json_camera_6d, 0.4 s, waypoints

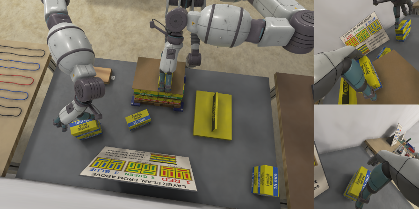R -344 81 910, -1 37 93, -94 30 -13, 119, tips 21 -22 148, 29 133 152, 6 137 151. L 40 -134 931, -1 38 93, 13 -92 37, 119, tips 21 13 152, 30 -132 152, 6 -124 155. Camera 1037, 1 -38 -93
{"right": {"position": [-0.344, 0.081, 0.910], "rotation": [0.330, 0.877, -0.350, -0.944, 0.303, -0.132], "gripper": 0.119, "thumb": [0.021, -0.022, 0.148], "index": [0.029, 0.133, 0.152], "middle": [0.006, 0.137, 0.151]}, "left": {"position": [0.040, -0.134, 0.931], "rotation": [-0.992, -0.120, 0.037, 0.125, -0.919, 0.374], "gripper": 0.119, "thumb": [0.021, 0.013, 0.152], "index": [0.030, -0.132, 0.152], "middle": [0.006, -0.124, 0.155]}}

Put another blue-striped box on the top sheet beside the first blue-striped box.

{"right": {"position": [-0.345, 0.092, 0.940], "rotation": [0.330, 0.877, -0.350, -0.944, 0.303, -0.131], "gripper": 0.119, "thumb": [0.021, -0.023, 0.147], "index": [0.030, 0.142, 0.147], "middle": [0.006, 0.139, 0.149]}, "left": {"position": [0.040, -0.132, 0.938], "rotation": [-0.992, -0.120, 0.038, 0.126, -0.919, 0.375], "gripper": 0.106, "thumb": [0.022, -0.017, 0.156], "index": [0.029, -0.111, 0.157], "middle": [0.006, -0.112, 0.156]}}
